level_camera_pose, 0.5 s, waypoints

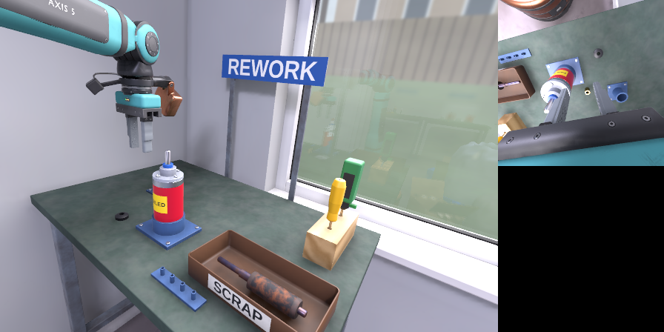R -248 170 591, 1 100 0, -81 1 59, 44. Camera 1168, 3 32 95, 100 -9 0
R438542398501600500419501559044

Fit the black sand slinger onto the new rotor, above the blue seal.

R421573403501600500419501559050
